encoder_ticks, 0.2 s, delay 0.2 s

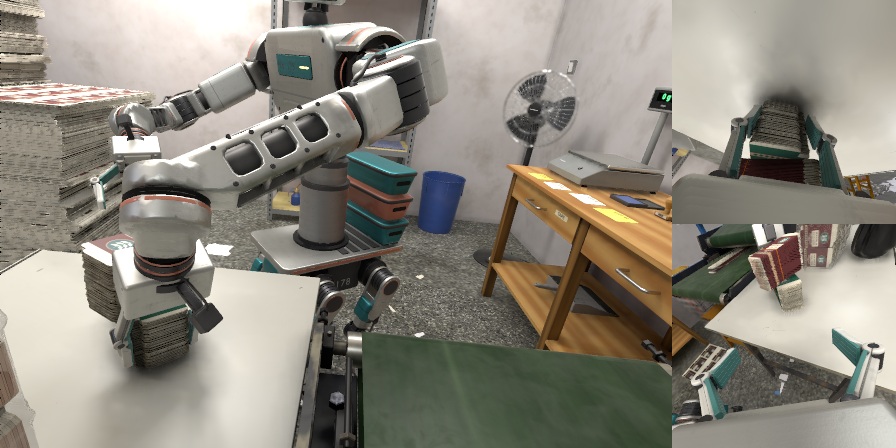R joints 71 13 -72 83 -104 48 -46, 589 180 108, 6 86 -50, 100 -7 0, 144. L joints 99 60 -111 58 149 -84 108, 625 543 27, 4 -37 -93, 99 11 0, 75. Torso joints 196. Camera 673 1030 413, -52 -76 -38, -84 53 9
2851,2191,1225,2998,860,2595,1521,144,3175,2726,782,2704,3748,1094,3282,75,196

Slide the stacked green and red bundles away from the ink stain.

2851,2191,1226,2998,861,2595,1520,144,3096,2696,904,2530,3757,998,3260,65,196
